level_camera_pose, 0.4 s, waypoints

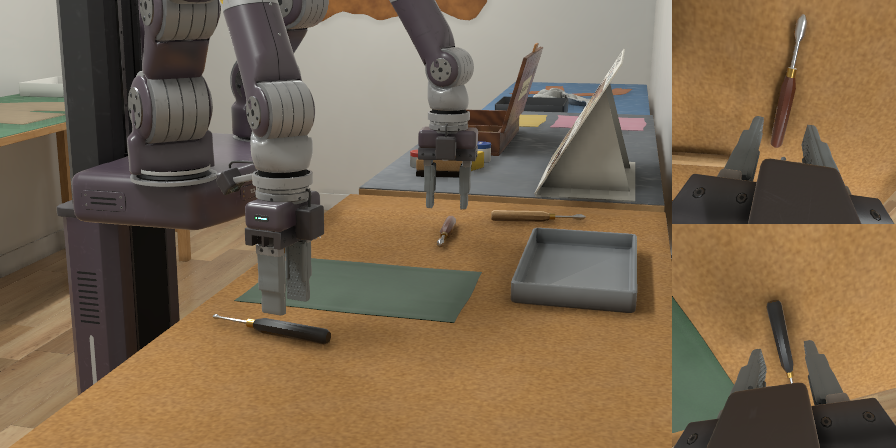R -63 361 1060, 0 100 0, -47 0 -88, 46. L 186 357 1550, 0 100 0, -98 0 22, 46. Base. Camera 413, 0 25 97, 100 1 0
R484590515500600500453500412046 L546589637500600500402500522046 B500500500

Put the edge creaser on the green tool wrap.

R485601515500600500453500412038 L547601637500600501403500524038
